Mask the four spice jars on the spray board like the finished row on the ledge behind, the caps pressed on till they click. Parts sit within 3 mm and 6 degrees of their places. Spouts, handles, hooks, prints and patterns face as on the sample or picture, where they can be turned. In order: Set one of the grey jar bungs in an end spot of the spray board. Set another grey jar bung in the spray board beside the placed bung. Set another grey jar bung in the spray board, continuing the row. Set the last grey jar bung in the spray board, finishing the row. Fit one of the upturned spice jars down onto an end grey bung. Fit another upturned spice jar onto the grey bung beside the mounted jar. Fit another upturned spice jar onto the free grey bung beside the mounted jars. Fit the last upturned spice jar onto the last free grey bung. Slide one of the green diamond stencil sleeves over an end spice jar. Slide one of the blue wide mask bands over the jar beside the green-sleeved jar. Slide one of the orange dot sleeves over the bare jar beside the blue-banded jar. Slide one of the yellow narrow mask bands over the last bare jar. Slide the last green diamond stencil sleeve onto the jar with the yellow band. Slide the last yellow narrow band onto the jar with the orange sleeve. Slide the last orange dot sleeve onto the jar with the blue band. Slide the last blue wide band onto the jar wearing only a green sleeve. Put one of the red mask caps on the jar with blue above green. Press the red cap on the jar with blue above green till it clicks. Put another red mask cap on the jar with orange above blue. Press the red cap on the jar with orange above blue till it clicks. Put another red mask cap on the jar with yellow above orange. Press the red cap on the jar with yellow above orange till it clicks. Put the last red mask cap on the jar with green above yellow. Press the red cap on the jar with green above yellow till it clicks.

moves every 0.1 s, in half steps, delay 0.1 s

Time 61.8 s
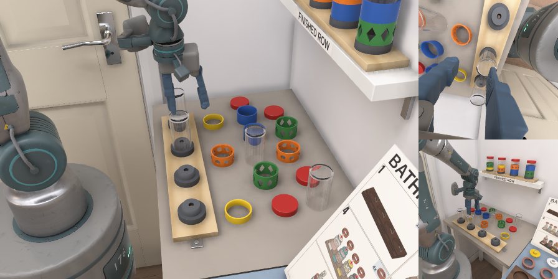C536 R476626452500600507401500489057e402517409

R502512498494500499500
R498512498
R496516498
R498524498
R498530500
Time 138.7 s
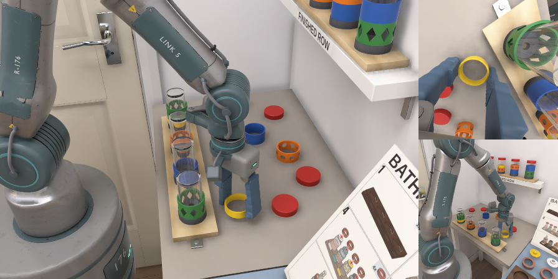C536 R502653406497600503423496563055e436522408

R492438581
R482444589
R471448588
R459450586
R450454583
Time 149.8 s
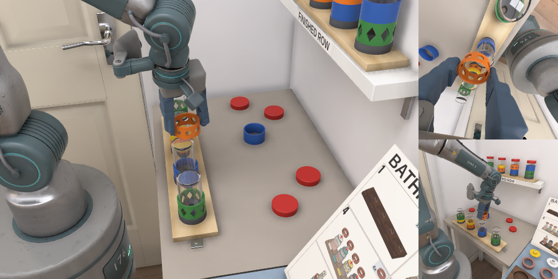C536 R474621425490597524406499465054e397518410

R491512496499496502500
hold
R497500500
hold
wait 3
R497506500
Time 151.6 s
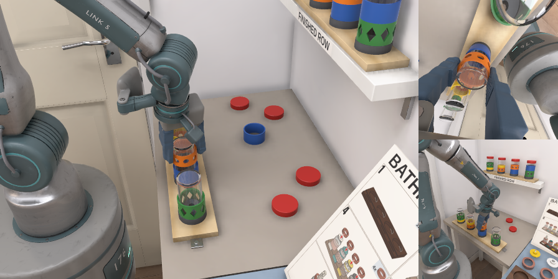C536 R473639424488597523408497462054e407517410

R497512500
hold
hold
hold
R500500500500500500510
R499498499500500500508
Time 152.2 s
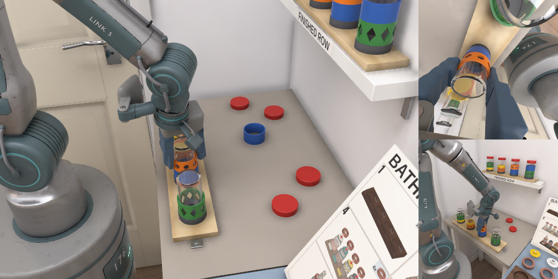C536 R473642424488597523407498462054e409517410

R497498500
hold
hold
hold
R496496499
R496494499
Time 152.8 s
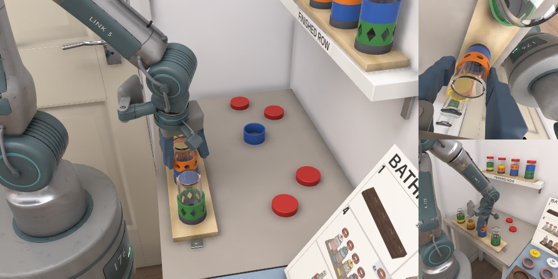C536 R473642424488597523407497462063e409517410

R496482499
R497466500
R497440500
R501422501
R513424512499498499500
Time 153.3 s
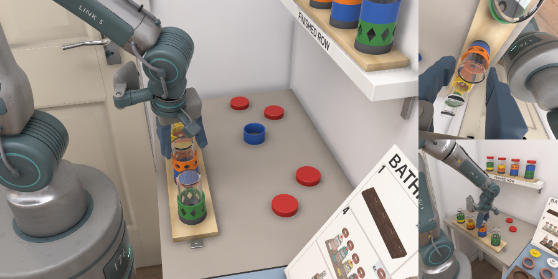C536 R472633424488597523407498462063e403517410

R528442526496494499500
R551474545491492498500
R567506560489490497500
R576528569488488495500
R577538570490486493500
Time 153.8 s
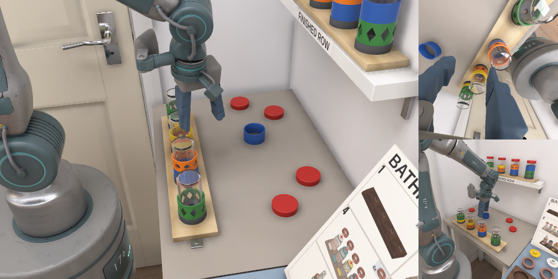C536 R484625434489598515410496456063e407517410

R578542568491486492500
R578544567490486491500
R576548566489488491500
R573550564491488491500
R563546554494490491500
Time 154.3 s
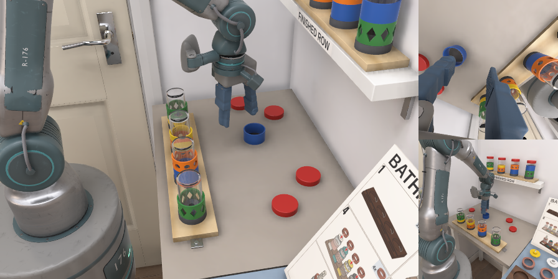C536 R505637452493600503416496446063e432521420

R549542542496492493500
R529532525498494495500
R516524513
R505512504
R500506500501500498500
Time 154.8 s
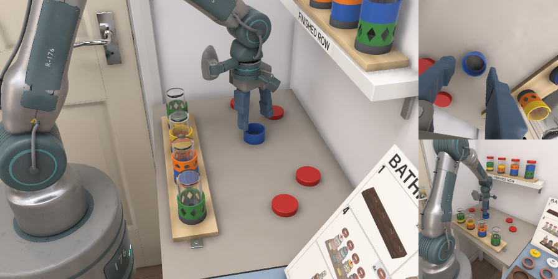C536 R515646461497600499419497442063e446528429

hold
hold
hold
R498508499
R498520499
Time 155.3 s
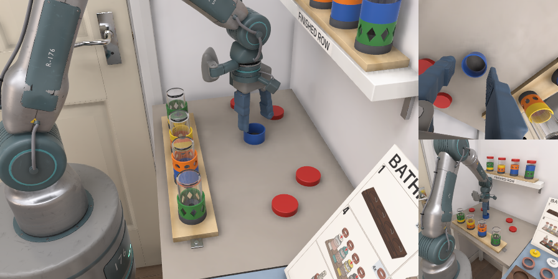C536 R515647461498600499419498442063e446528429

R500532500
R500536500
R498532499
R500522500
R498512499
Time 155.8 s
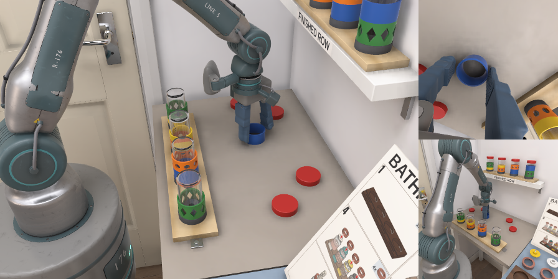C536 R516655461497600499419497442063e451530431

R498504499500500500488
R498500499
R500498500
hold
hold
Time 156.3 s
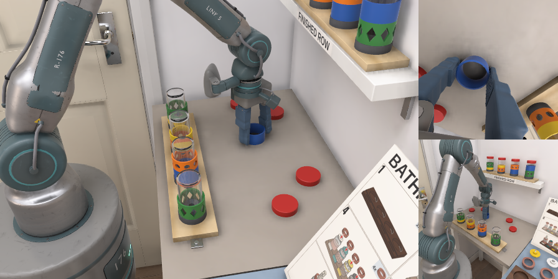C536 R516657462497600499419497442055e452531432

hold
R498496499501500498494
hold
hold
hold
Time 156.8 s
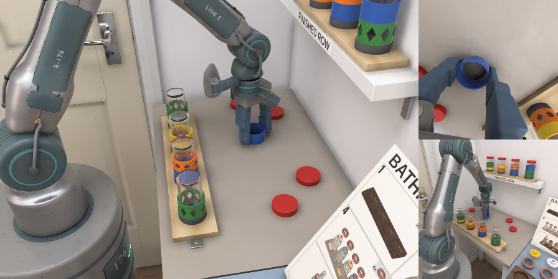C536 R516657462498600499419498442055e452531432

R498486499
R497470496
R489444486
R482426470
R471422448
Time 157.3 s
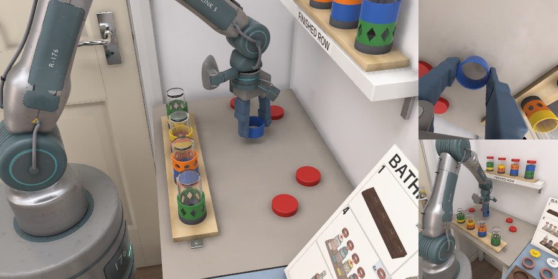C536 R515649460498600499419498442055e448529430

R461430430
R454440419
R451448414497500501500
R449454409
R448458407
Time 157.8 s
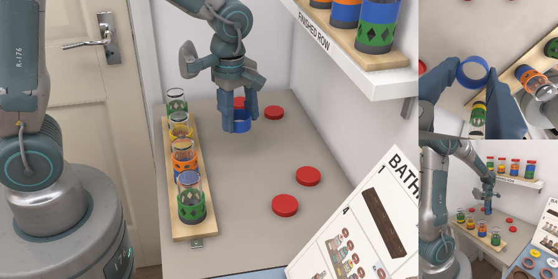C536 R504633440499600499419499442055e429520418

R447462407
R448466407
R446468406
R446470403
R447474406
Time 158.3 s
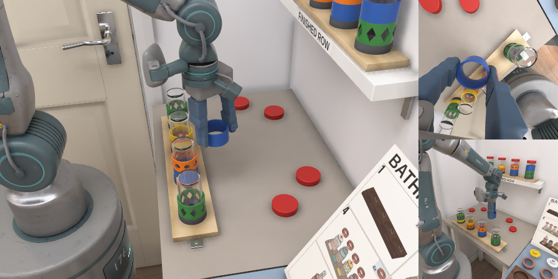C536 R490624416499600500419499441055e409517411

R448478408
R455490419
R464502436
R477512460
R487514479
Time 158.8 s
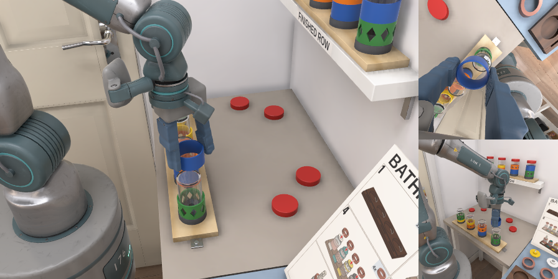C536 R479621395499600499419498442055e396518412

R494512490
R497506496
hold
hold
hold
hold
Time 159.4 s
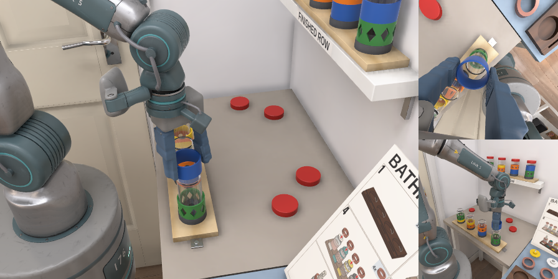C536 R478624393498600498419498442055e396518412

hold
hold
hold
R499498502
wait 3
R499506502
R499516502
R499520502
R499518502
R499518502
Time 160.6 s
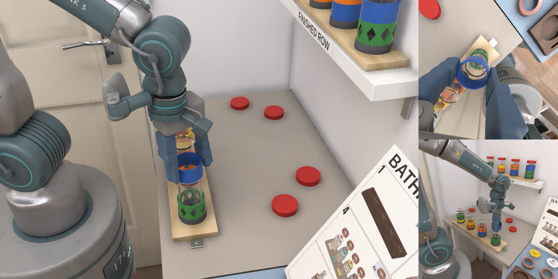C536 R478627394498600498419497442055e398518412

R498520499
R498532499
R497546501
R497548501
R496540500
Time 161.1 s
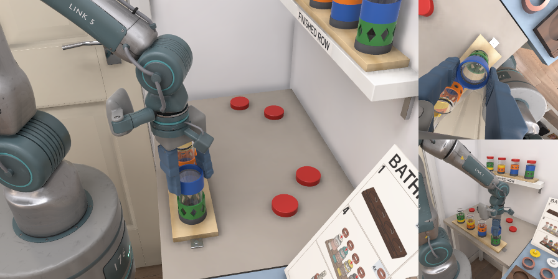C536 R479635394498600498419497442055e404517411

R496524498
R498510499
hold
hold
R499500502500500500510
R497500501500500500507
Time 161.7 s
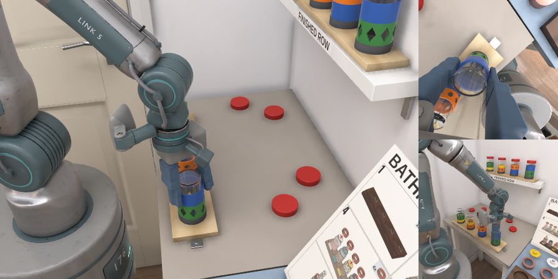C536 R478642394498600498419498442055e408517410

hold
R498498499
hold
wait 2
R496496500
R495492497
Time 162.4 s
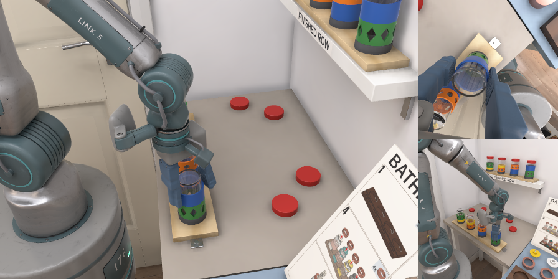C536 R478642393498600498419497442062e408517410

R496484498
R498470499
R497446501
R499426502
R514426503499500502500
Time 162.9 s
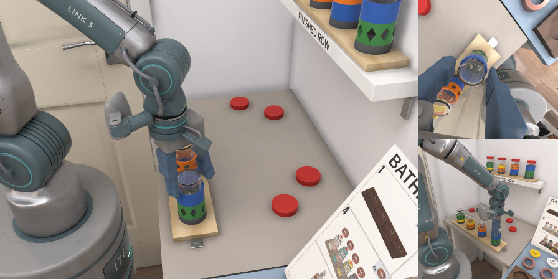C536 R478635393498600498419498442062e402517411

R534440504
R563472507498500504500
R583502510
R595528512498500504500
R596542512
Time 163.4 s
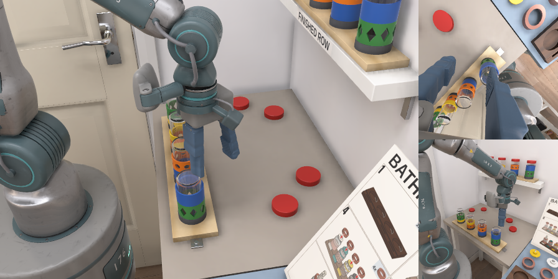C536 R493625395496600497419495442062e409517410

R593550510497500501500
R591554509498500501500
R588560511498500502500
R581562510
R563560508498500500500
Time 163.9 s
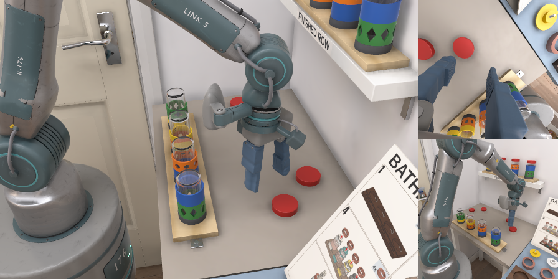C536 R517639398492600495419491442062e439523407

R544552505
R524540504
R510526501
R500514500
hold
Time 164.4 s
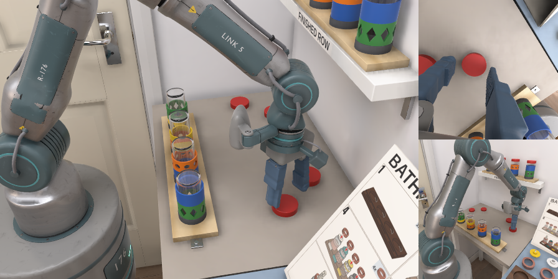C536 R526650399492600494419490442062e454530407

R498500500
hold
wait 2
R498506500
R498514500
R500522500
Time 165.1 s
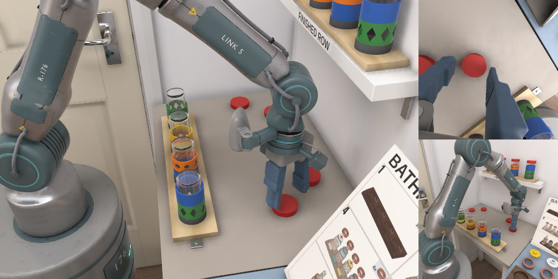C536 R526652399492600494419491442062e455530407

R500524500
R500522500
R500514502
R498506502
R498502500500498500480
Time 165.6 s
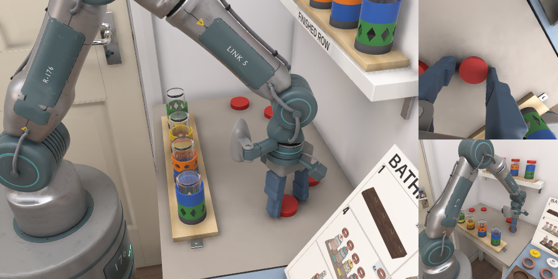C536 R527658399492600494419490442062e459532407

hold
R500498500500500500500
hold
hold
hold
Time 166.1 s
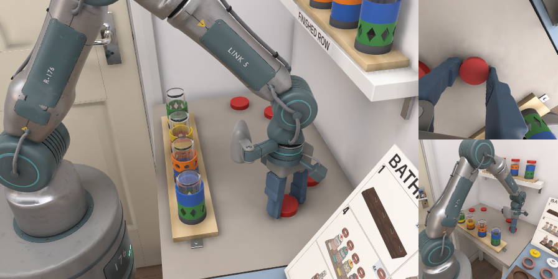C536 R527658399492600494419490442053e459533407

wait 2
R498486500
R498470500
R492444501
R482424498
R460412495
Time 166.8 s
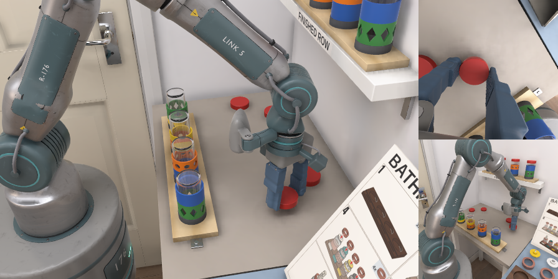C536 R526650399492600494419491441053e455531407

R441414492
R423424491
R413436490
R406446490
R402454489
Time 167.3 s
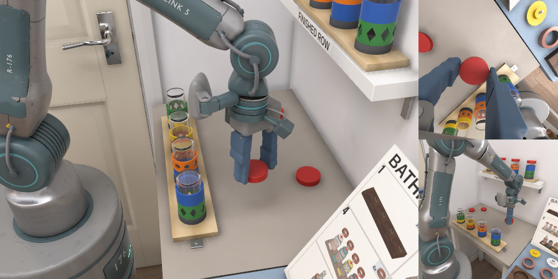C536 R507630397493600494419491441053e432521408

R399462488
R400468489
R412480490
R430492494
R456504496
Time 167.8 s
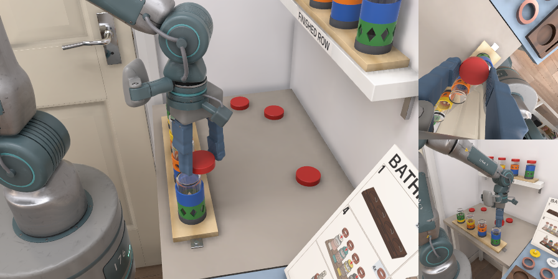C536 R483622394493600494419491441053e405517410

R476510496
R488510498
hold
R498500502
hold
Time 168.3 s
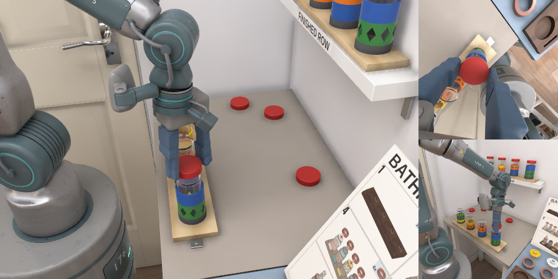C536 R478624394492600494419490442053e400517411

hold
R498498500
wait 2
R498506500
R498514502
R498518502
R498518500
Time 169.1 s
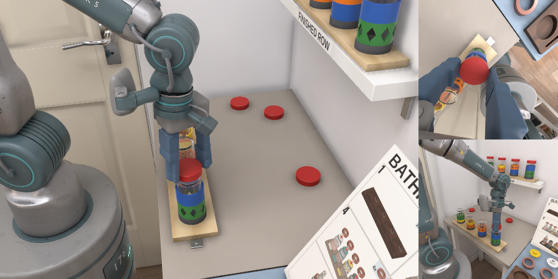C536 R478627394492600494419490442053e401517411

R498516500
R498516500
R498512500
R498506500
hold
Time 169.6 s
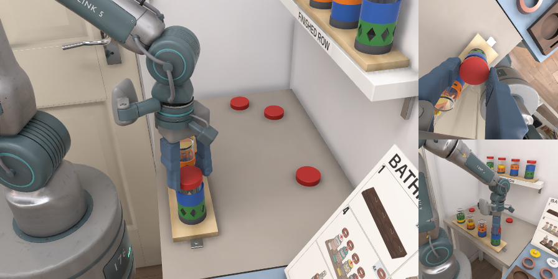C536 R478631394492600494419490442053e404517410

hold
R498500500500500500510
R498500500500500500508
hold
hold
hold
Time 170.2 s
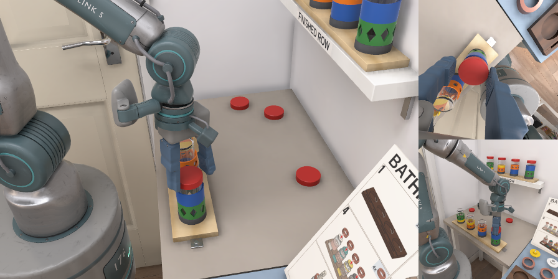C536 R478631394492600494419490442062e404517410

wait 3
R496496499
R494492499
R496484499
R500474500
R505464505502500498500
R513462512505500495500
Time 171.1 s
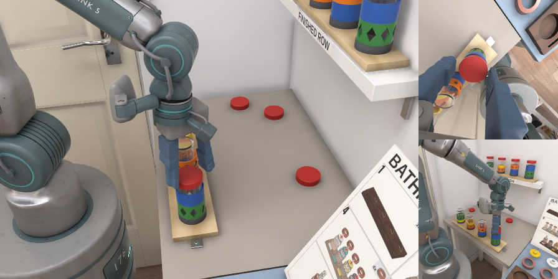C536 R478628393492600494419490442062e402517411

R523480518506500491500
R531504524507500489500
R526516518505500491500
R513516511504500496500
R502512504
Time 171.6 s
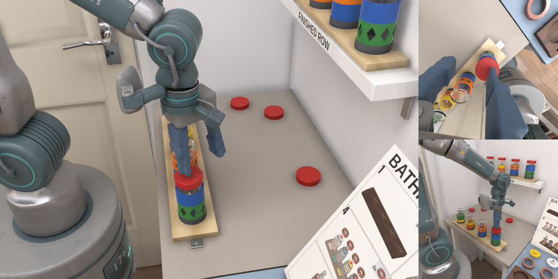C536 R484626398499600499419499441062e402517411

R499512502501500498500
R497516501
R497522500
R497526500
R497528500
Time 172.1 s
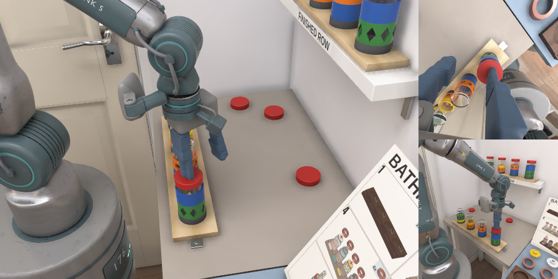C536 R485628398501600500419500441062e403517411

hold
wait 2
R497510500
R497494500
R499482502
R505474503498498499500
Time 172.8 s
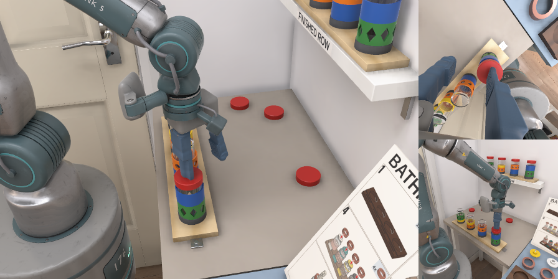C536 R485628398500600500419500441062e403517411

R526476508495494497500
R550486516491488496500
R574504521486482495500
R589520526483478493500
R594528529482478490500
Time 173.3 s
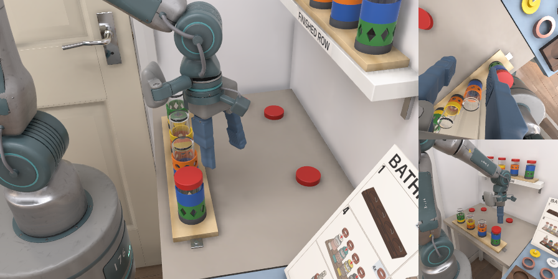C536 R498625402503600492426497433062e409517410

R594530529484478489500
R592532530484478488500
R592534528484478488500
R593536529486478486500
R593538527486478485500
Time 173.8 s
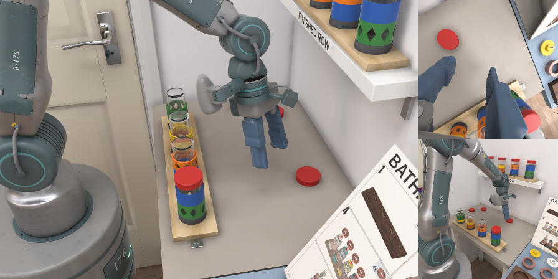C536 R523635410515597478440491421062e432521413

R590540526487480485500
R583538527489482486500
R567534522492484488500
R549530516494488490500
R529524507495492494500
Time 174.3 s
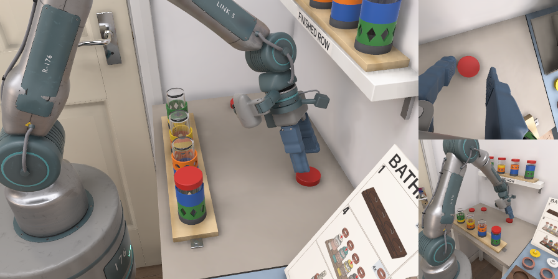C536 R545645417528592472452488413062e451528419

R515518503497496497500
R506510501
R499504498500500497500
hold
hold
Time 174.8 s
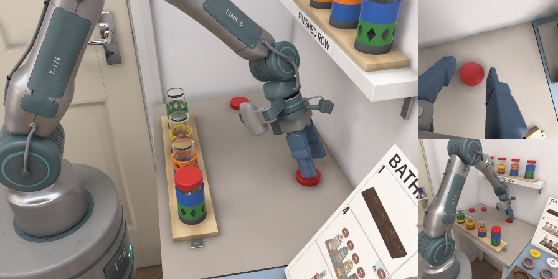C536 R548649417531590471454487412062e455531421

R499496498
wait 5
R498498497
hold
hold
hold
R497506500
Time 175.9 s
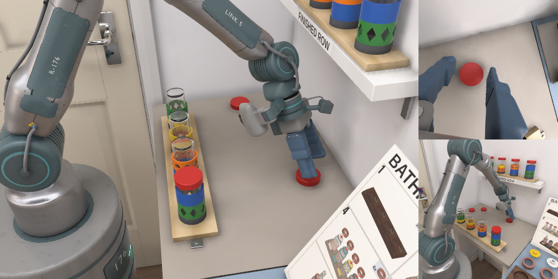C536 R548649417531590471454487412062e455531421

R497514500
R500522500
R500522500
R498520501
R497514500
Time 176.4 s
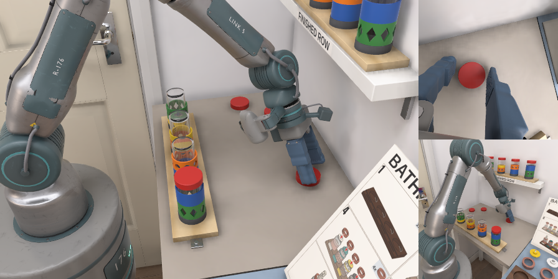C536 R548654417531590471454487412062e458533421

R497506500
R499502498500500500480
R500498500
hold
R498496501
